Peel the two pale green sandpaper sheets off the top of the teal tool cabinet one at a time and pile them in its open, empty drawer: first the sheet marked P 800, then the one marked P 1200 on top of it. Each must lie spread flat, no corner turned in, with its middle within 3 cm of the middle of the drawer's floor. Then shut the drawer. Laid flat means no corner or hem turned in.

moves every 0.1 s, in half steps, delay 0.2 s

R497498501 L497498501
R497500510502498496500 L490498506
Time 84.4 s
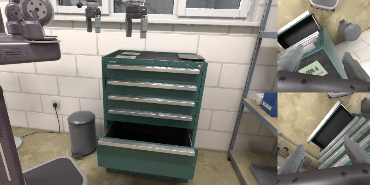C520 R497509466499600500433500575094e441417441 L432505529500600500434500575094e375414508

R497504525506494492500 L480498519
R493510550509488491500 L463498535
R490516575510482494500 L450500549
R488520594511478496500 L445500558
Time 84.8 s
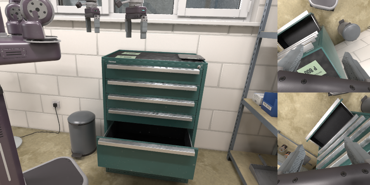C520 R497509469502600502431500573094e441416441 L429505532500600500434500575094e374413508

R487524605512474497500 L444500562
R488526607513472495500 L443498559
R487526609514472494500 L441498558
R486524611515474492500 L448498553
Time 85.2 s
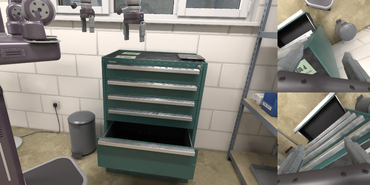C520 R494514489504599510420497560094e442419448 L418506544500600500434500575094e369412511

R486524611517474493500 L460498541
R486524611517472493500 L474498525
R487524609517472493500
R487524609517474493500 L496498500
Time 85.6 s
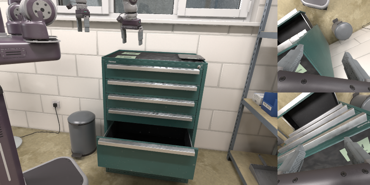C520 R491520511506598521410496544094e444425458 L409505553500600499434500575094e365411514

R489526610517474493500
R487526609515474492500
R487526609515474492500
R487528605514478494500 L498500499
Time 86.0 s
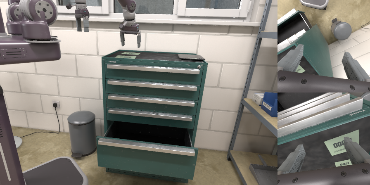C520 R488526534505595531403497525094e446433469 L408505554500600500434500575094e364411514

R489528597513482495500
R490524580511486496500
R493516556506490496500
R494508530506494496500
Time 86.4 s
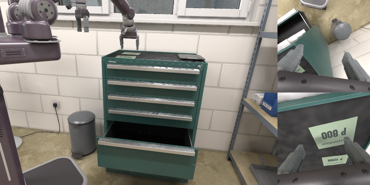C520 R485532555503592539401499510094e447446480 L408506554500600500434500575094e364411514

R497502510
hold
R499498497500500500500
R499498497
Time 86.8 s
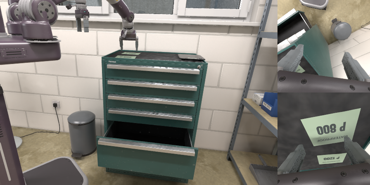C520 R484534561503591542400500507094e447451484 L408506554500600500434500575094e364411514

hold
hold
hold
hold
R500496496 L498496495
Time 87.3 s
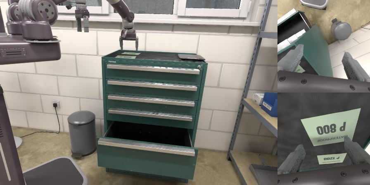C520 R484534561503591542400500507094e447451484 L408506554500600500434500575094e364411514

hold
hold
R497498496
hold
R499502502
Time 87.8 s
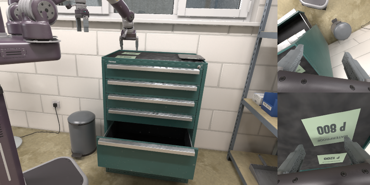C520 R485534561503591542400500507094e447451484 L408505554500600500434500575094e364411514

R501516516496500500500
R502532528491502500500
R502542532490502502500
R504544529491502500500
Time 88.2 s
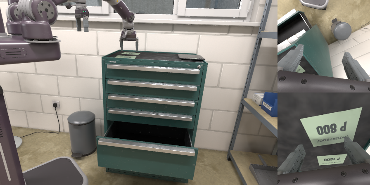C520 R485536563503592540400500507094e448453485 L408505554500600500434500575094e364411514

R503538517494500499500
R500530509
R499518502500500500500
R498512499
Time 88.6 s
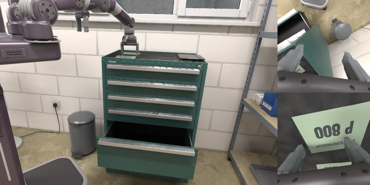C520 R485545568503594534400500507094e449468491 L408505554500600500434500575094e364411514

R499512497
hold
hold
hold
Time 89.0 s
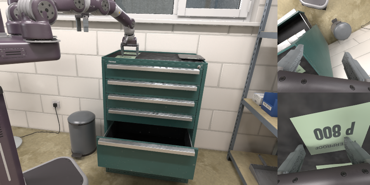C520 R485546568502594535400500508094e449472492 L408505553500600500434500575094e364411514

hold
hold
R497510496498500499500
hold
R497510496500500500500
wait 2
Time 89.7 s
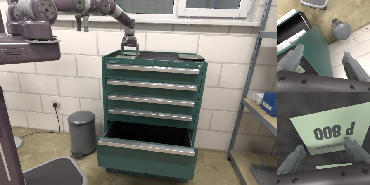C520 R485546568502594534400499508094e449472492 L408505554500600500434500575094e364411514

hold
R497510496497500501481
R497510496499498502462
hold
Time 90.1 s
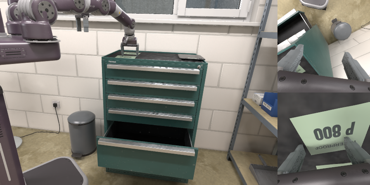C520 R485546568502594535400499508094e449472492 L408505554500600500434500575094e364411514

R497510496500500500500
hold
R497508496500500500491
R497498496501500498500
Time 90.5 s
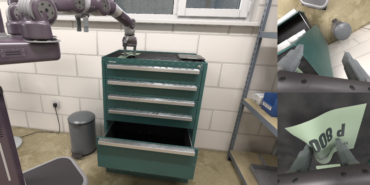C520 R485546568501594535400499507056e449472492 L408505554500600500434500575094e364411514

R500486496504500495492
R498472495
R497464492
R497464492
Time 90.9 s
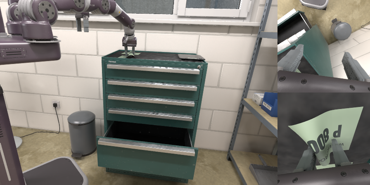C520 R485545568502593536400499507039e449469491 L408505554500600500434500575094e364411514

R498464490
R497458483
R497450474498500499500
R496440462
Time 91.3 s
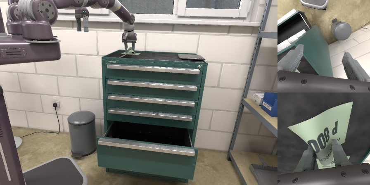C520 R485538567503593537400500507039e448463490 L408505554500600500434500575094e364411514

R496436454496504503500
R500446436493512505500
R506458423490522506500
R512476415490530506500
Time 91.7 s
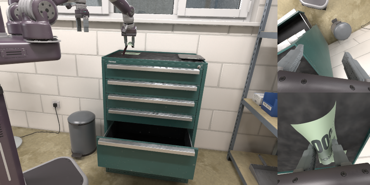C520 R485527561503593536400500508039e447450485 L408505554500600500434500575094e364411514

R516490412490536506500
R517500410490538506500
R517502410490540506500
R517502410488540506500
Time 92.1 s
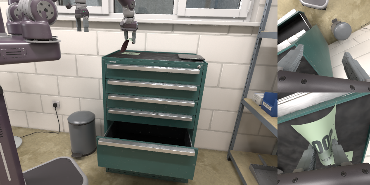C520 R488521545506595529404497528039e445438476 L408505554500600500434500575094e364411514

R516504412488540506500
R516506412491540505500
R515510409491540505500
R515514409490540506500
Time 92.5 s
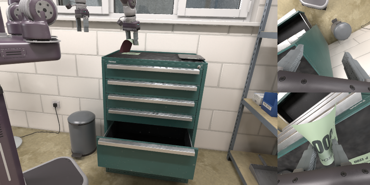C520 R492522527509597521416496554039e445432468 L408505554500600500434500575094e364411514

R516516412490540506500
R515520414491538505500
R513520422491534505500
R509514440492526503500
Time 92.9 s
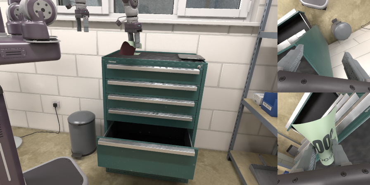C520 R495524509510599513434497575039e446429462 L408505554500600500434500575094e364411514

R507510459495518502500
R502504479497510501500
hold
R498498499
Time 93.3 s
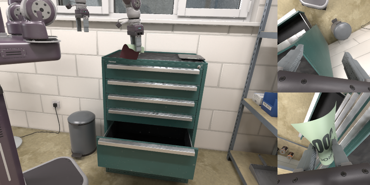C520 R498528496510599506450500587039e448428458 L408505554500600500434500575094e364411514

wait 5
R497500501
hold
R498498499
hold
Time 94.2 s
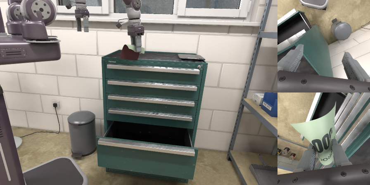C520 R498528496510599505451500587039e448428458 L408505554500600500434500575094e364411514

R499500497 L498500499
R498504499 L498504499
R498512499e501514503 L498510499e500514500
R498518499e499522502 L498518499e498522499
R498524499e500530500 L498526499e498530499
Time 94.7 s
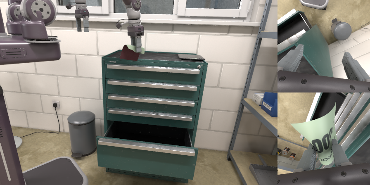C520 R498529496510599505451500587039e449429458 L408506554500600500434500575094e364411514

R498528499e500534500 L496530498e500532500
R498538499e501542503 L497538496e500540500
R498542499e501544503 L499544497e502542501
R498548499e503546504 L500548500e505544504
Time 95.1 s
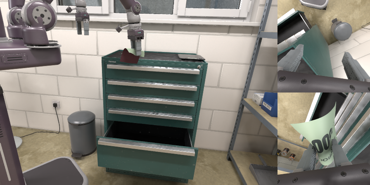C520 R498534496510599505451500587039e449434458 L408511554500600500434500575094e364417514

R498548499e503546504 L498548499e505544504
R499548497e503546504 L498546499e503544504
R499540497e502542501 L498540499e500542500
R498538499e500542500 L498540499e500542500
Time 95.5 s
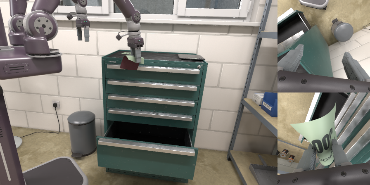C520 R498544496510599505451500587039e449444458 L408521554499600500434500575094e365426515

R498538499e499544502 L498540499e500542500
R498540499e499544502 L498542499e502542501
R498540499e500542500 L498540499e500542500
R498540499e501544503 L498540499e500542500
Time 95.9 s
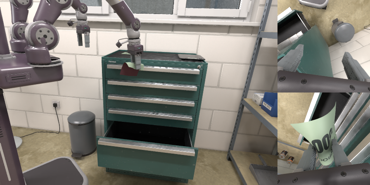C520 R498553496510599505451500587039e449452458 L408530554500600500434500575094e365435515

R498540499e500542500 L498538499e500542500
R498538499e500542500 L498538499e500540500
R498538499e500542500 L499538497e500542500
R498540499e502544501 L499542497e500542500
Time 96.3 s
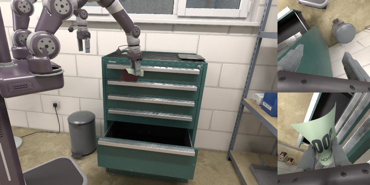C520 R498562496510599505451500587039e449461458 L408539554500600500434500575094e365443515

R497542496e502544501 L498542499e500542500
R498540499e502542501 L498540499e500542500
R498538499e501542503 L498538499e500542500
R498540499e501542503 L498540499e500542500
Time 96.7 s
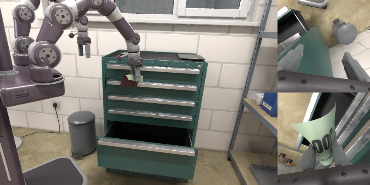C520 R498571496510599505451500587039e449470458 L408548554500600500434500575094e365452515

R498540499e500544500 L498540499e502542501
R498540499e500544500 L498540499e500542500
R500538500e500544500 L498540499e500542500
R499542497e502544501 L498542499e502544501
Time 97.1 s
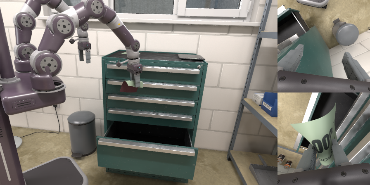C520 R498579496510599505451500587039e449479458 L408556554500600500434500575094e365461515

R499542497e502544501 L498542499e502544501
R498542499e501544503 L498540499e500542500
R498538499e499542502 L498538499e500540500
R498538499e499542502 L499540497e500542500
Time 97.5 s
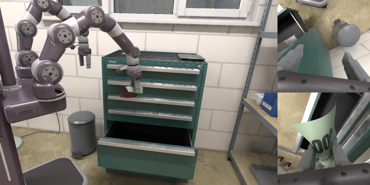C520 R498588496510599505451500587039e449488458 L408565554499600500434500575094e365470515

R498540499e501542503 L499542497e502544501
R498540499e501542503 L498540499e500542500
R500538500e502542501 L498540499e502540501
R498538499e500542500 L498538499e502540501
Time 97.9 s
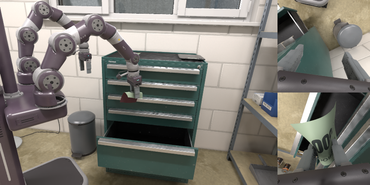C520 R498597496510599505451500587039e449496458 L408574553500600500434500575094e365479515

R498538499e500542500 L500538500e502540501
R498538499e501542503 L498538499e500542500
R498538499e502542501 L498538499e500542500
R498540499e502542501 L498540499e500542500
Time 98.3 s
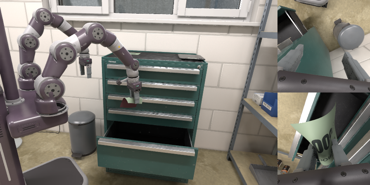C520 R498605496510599505451500587039e449505458 L408582554500600500434500575094e365487515

R500538500e502542501 L498540499e502540501
R500540500e502542501 L498540499e502540501
R500538500e500540500 L500538500e502540501
R499538497e500542500 L500538500e500542500
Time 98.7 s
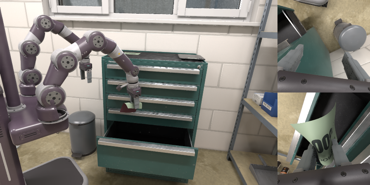C520 R498614496510599505451500587039e449513458 L408591554500600500434500575094e365495515

R499538497e500542500 L499540497e500542500
R498536499e500540500 L499536497e498540499
R498530499e498538499 L498530499e496538498
R498522499e496532498 L498522499e496534498
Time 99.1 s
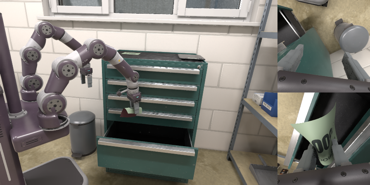C520 R498622496510599505451500587039e449522458 L408599554500600500434500575094e365504515

R498514499e498522499 L498516499e498522499
R498510499 L498510499e502512501
hold
hold
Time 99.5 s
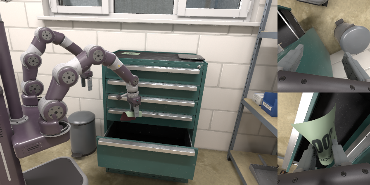C520 R498627496510599505451500587039e448528458 L408604554500600500434500575094e364511514

hold
R504504500501506498500
R511510501502514496500
R521518499504522495500
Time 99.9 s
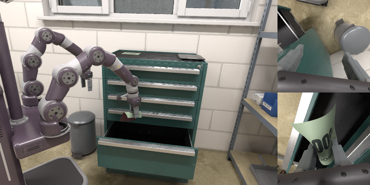C520 R498628496510599505452500587039e448528458 L408605554500600500434500575094e364511514

R528522498507530495500
R532526498508536493500
R534528499508538493500
R533528500508538493500
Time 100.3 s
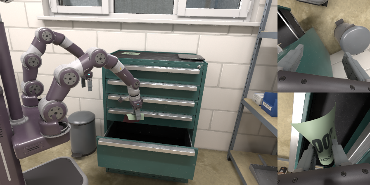C520 R503632496514599507468498595039e451531459 L408605554500600500434500575094e364511514

R535532501509540491500
R538546505509538491500
R539564510511536492500
R536584522512528493500
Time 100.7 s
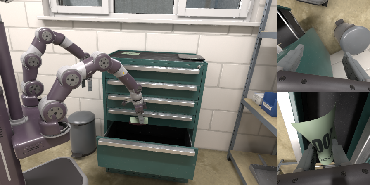C520 R510639496521597507496494600039e455536460 L408605554500600500434500575094e364511514

R534598532513520491500
R529604536512510493500
R524606538512504493500
R521608539513500495500
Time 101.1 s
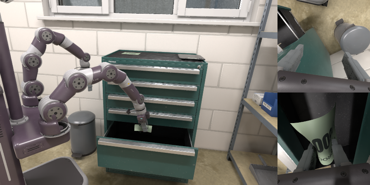C520 R518658501527596510514485598039e462550465 L408605554500600500434500575094e364511514

R518608540513498495500
R520608541512500493500
R520606541512500493500
R521604539512500494500
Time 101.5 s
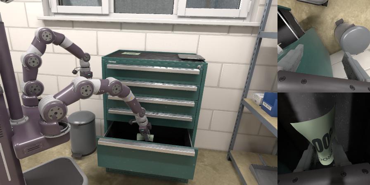C520 R522681509529594518514477596039e467571470 L408605554500600500434500575094e364511514

R520604536512498494500
R515588529509498495500
R508568515
R504548497499500497500
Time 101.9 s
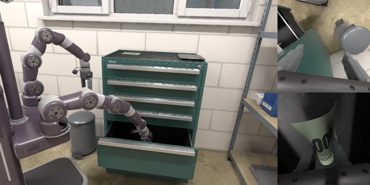C520 R526702517532591525514470594039e468598472 L408605554500600500434500575094e364511514

R498534481492500498512
R496522476489500499500
R496518476488500501512
R497508483
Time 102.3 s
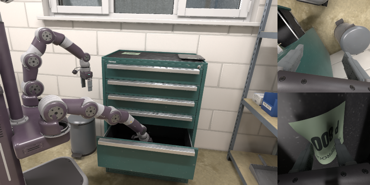C520 R526712516532592522514472595051e465614470 L408605554500600500434500575094e364511514

R497500492498500499513
R500492500
R498492499
hold
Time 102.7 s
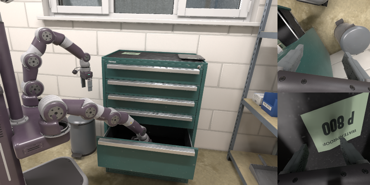C520 R526714513532593519514476596076e465616470 L408605554500600500434500575094e364511514

hold
R498498499
hold
R498494499
R499482502500498500500
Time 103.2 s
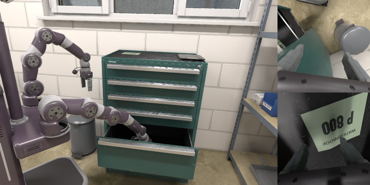C520 R526713513532593519514476596076e465614470 L408605554500600500434500575094e364511514

R499462502
R495438496499498502500
R494418490497500505500
R491404478496500509500
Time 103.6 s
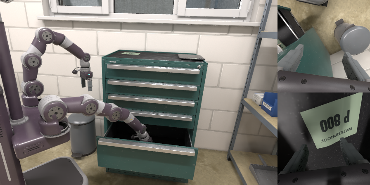C520 R526708513532593519513476596076e466609471 L408605554499600500434500575094e364511514

R485402466493500514500
R483400461492498516500
R482398458491498518500
R482398458491498518500
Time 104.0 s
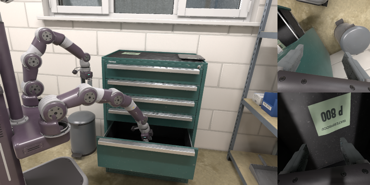C520 R524689508526595516514480597076e469587471 L408605554499600500434500575094e364511514

R480400459491498518500
R475398465491498518500
R467398471491498518500
R456400481490498515500
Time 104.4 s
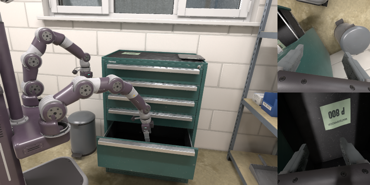C520 R521669500515598511514487598076e469566466 L408605554499600500434500575094e364511514

R448404488491498514500
R444412497490498511500
R443422503491500509500
R455442505494500508500
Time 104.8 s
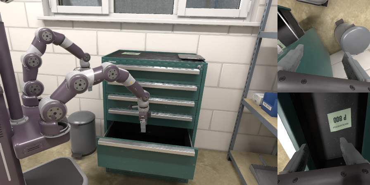C520 R512649497506600505514494599076e464549463 L408605554499600500434500575094e364511514

R470460503
R484480501
hold
R497498501
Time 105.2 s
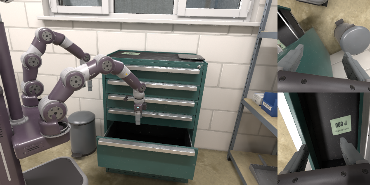C520 R504638497502600502514498599076e458540463 L408605554499600500434500575094e364511514

hold
hold
R498494499 L498494499
R498488499e503490504 L500488500e502490501
R500480500e503482504 L500480500e502482501
